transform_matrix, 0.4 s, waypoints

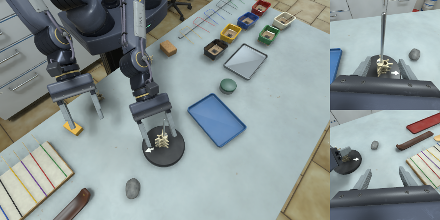R 485 -421 120, 72 -25 -64, -32 -95 0, 70. L 658 -290 85, 78 -26 -58, -32 -95 0, 70. Camera 815 -429 611, -36 35 -87, 68 74 2
right matrix: 0.609 -0.325 0.724 0.485 -0.208 -0.946 -0.249 -0.421 0.766 0.002 -0.643 0.120; gripper: 0.070
left matrix: 0.545 -0.318 0.775 0.658 -0.183 -0.948 -0.261 -0.290 0.818 0.001 -0.575 0.085; gripper: 0.070

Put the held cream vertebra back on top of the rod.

right matrix: 0.610 -0.324 0.723 0.485 -0.206 -0.946 -0.250 -0.421 0.765 0.004 -0.644 0.120
left matrix: 0.544 -0.320 0.776 0.589 -0.183 -0.947 -0.263 -0.266 0.819 0.001 -0.574 0.116
